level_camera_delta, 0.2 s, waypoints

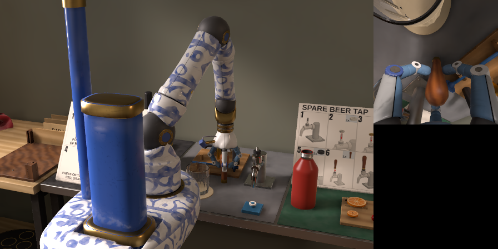R 130 732 1567, 0 100 -1, 10 1 99, 25, tips 0 -19 132, 19 12 132, -17 10 132. Base. Camera 786, 0 34 94, 100 1 0

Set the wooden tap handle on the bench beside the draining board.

R500501500500500500503t500497500i500501500m498501500 B500500500
